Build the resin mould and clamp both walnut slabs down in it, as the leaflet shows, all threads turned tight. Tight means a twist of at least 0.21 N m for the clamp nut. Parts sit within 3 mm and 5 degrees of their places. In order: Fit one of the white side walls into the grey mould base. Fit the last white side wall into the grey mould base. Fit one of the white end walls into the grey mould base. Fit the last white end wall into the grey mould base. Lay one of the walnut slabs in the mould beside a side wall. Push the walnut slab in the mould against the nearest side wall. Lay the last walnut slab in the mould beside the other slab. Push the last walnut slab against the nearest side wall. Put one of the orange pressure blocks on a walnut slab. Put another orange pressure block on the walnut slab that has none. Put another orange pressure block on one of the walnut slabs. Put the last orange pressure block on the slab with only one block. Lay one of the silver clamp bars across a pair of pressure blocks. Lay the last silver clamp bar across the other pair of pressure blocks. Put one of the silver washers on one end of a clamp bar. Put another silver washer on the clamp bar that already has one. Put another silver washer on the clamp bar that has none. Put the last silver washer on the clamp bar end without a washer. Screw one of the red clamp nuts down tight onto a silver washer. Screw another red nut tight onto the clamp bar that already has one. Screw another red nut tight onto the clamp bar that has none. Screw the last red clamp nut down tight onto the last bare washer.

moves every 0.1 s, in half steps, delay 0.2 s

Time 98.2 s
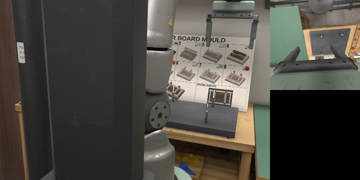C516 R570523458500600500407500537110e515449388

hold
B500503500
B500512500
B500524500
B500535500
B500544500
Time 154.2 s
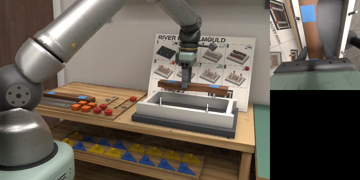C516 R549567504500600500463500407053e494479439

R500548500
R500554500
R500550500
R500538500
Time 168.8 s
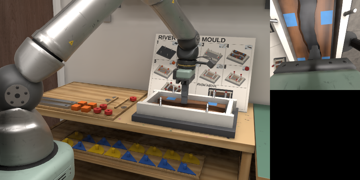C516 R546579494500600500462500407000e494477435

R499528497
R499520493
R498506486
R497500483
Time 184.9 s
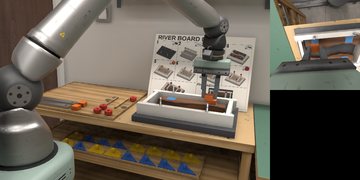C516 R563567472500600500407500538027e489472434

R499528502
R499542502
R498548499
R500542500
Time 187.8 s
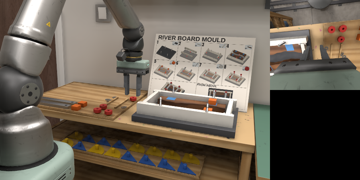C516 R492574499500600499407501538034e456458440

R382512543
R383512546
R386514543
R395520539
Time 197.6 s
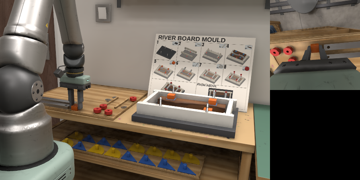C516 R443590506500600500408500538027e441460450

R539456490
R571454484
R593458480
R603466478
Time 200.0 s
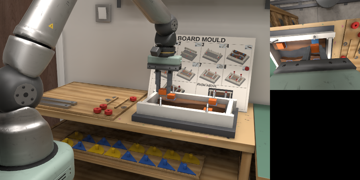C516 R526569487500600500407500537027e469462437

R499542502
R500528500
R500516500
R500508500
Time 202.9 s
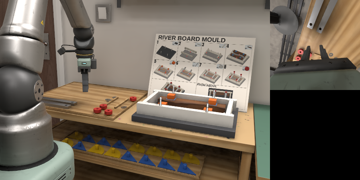C516 R445575517500600500496500600032e435459449

R390516540502546501500
R400520537502540501500
R427526528502530501500
R463532515500516500500
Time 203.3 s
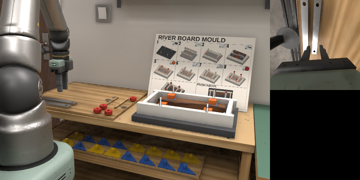C516 R421579526500600500530500595032e423464456

R488526505500506500500
hold
hold
hold
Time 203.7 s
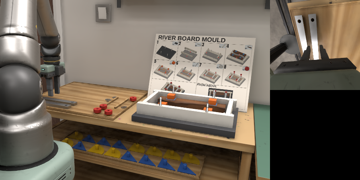C516 R415584528500600500538500593032e420467460

hold
R500510500
R501522498
R501530498
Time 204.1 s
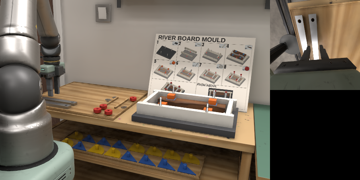C516 R416584528500600500537500593032e420467460

R500530500
R499520502
R500510500
hold
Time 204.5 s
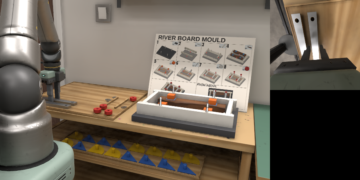C516 R416590528500600500538500593032e419469463

R500502500
R500500500500500500468
hold
hold
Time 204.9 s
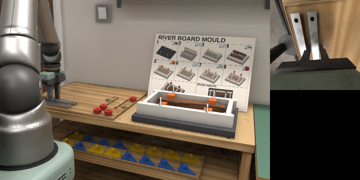C516 R416591528500600500537500593023e419470463

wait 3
R505482498
R515462497500496500500
R545450487500486500500
R575450480500478500500
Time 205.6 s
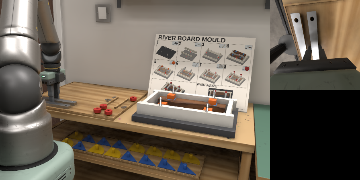C516 R416588528500600500537500593024e420467461

R597454473500472500500
R608460469500468500500
R612464469500468500500
R612466469500468500500
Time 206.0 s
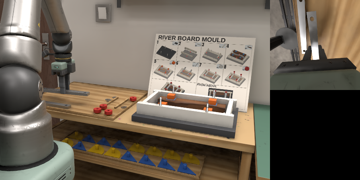C516 R434578523500600500519500598024e431461452

R612466469498466499500
R613466468498466499500
R615470469500466500500
R615472469500466500500
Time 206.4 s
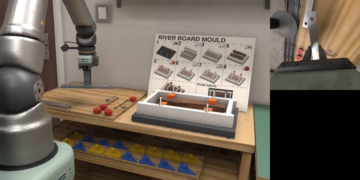C516 R459570516500600500493500600024e441457445

R616476469500466500500
R615478469500466500500
R616480469499466497500
R615484469499466497500
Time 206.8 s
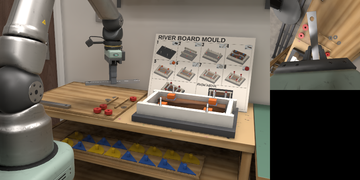C516 R485564509499600500467500594024e450457442

R617488468500466500500
R617490468500466500500
R617494468500466500500
R616496469500466500500
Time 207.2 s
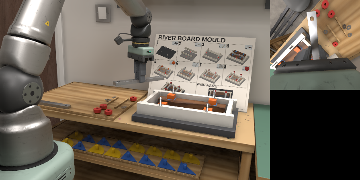C516 R512561502500600500444500583024e461460441

R617498468500464500500
R617498468501464498500
R617500468501466498500
R615502469501466498500
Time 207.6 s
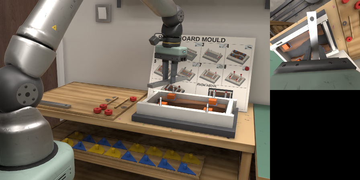C516 R538560494499600500423499564024e476467442

R607506471501468498500
R591512475500474500500
R557520484500484500500
R523524494
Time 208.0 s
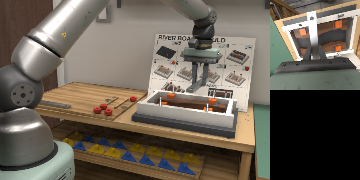C516 R563561487499600500410499543024e491478441

R505516498499498497500
R501508498
R500502500
hold
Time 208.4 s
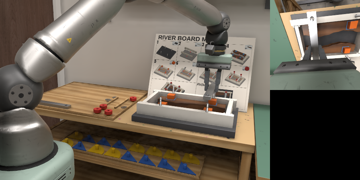C516 R568566486500600500407500538024e494481442

hold
hold
R500510500
R502522501
R502528501
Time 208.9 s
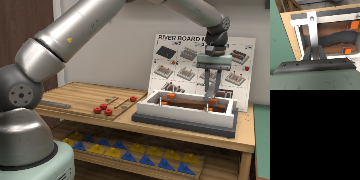C516 R568567486500600500407500538024e494481442

R500530500
R500530500
R500528500
R500518500
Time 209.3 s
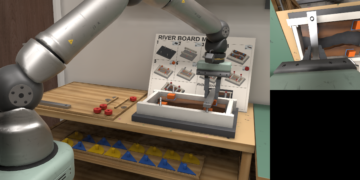C516 R568573486500600500407500538024e496483443

R500508500
hold
hold
hold
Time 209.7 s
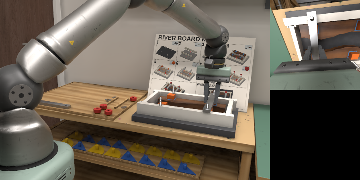C516 R568576486500600500407500538024e496484443

R500500500499498502512
hold
R500500500500500500500
hold
R497490501
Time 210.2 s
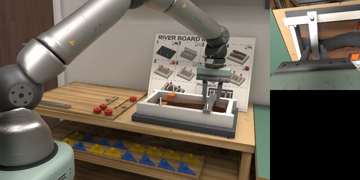C516 R569576486499600499407500537036e496485443

R493474501498498499500
R470466505500492500500
R435468514500482500500
R404478521500472500500
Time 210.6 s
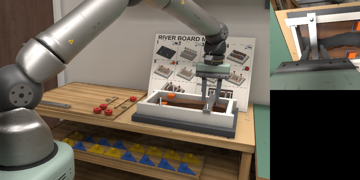C516 R566572487500600499406500535036e493481443

R387494523500468500500
R383504523499466502500
R380506524499466502500
R382508525500466500500
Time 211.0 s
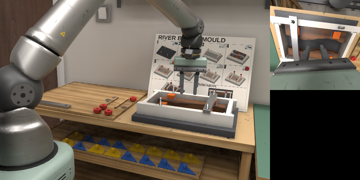C516 R542569492500600499401500512036e480469441

R383508523500466500500
R382508525499466502500
R383508523499466502500
R383508523501466503500
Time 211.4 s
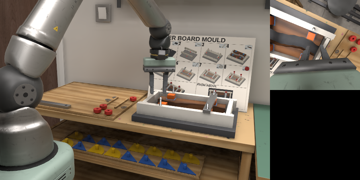C516 R515571497500600499401500485036e468462439

R380506524502466501500
R380508524500466500500
R382508525499466502500
R384508524499468502500e473494504
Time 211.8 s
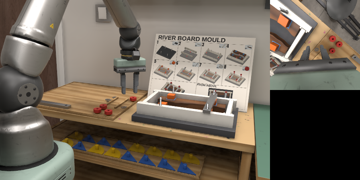C516 R488573503500600500409500459036e459458438

R383506523500468500500e474496507
R381508523500466500500
R382508525502466501500
R382508525501466503500
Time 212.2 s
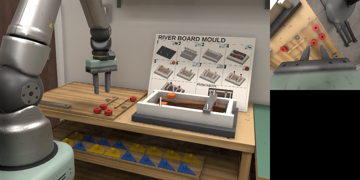C516 R462575508501600499422500437036e452457440

R382508525499466502500
R382508525500466500500
R383508523500466500500
R388512522500468500500
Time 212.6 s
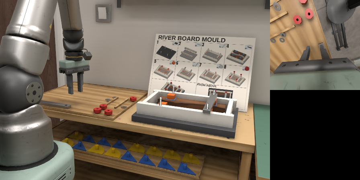C516 R435576514500600500442500419036e446459446

R397518522502470501500
R423524515502478501500
R460530509499490502500
R487524503499496502500
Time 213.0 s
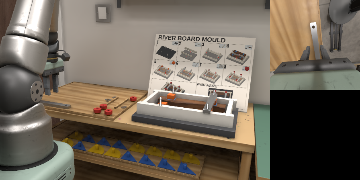C516 R413580518501600500461500408036e440463455

hold
R500502500
hold
hold
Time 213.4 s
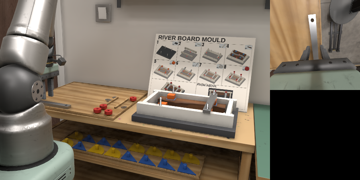C516 R412584518500600500463500407036e439464457

R500506500
R500516500
R500522500
R500524500
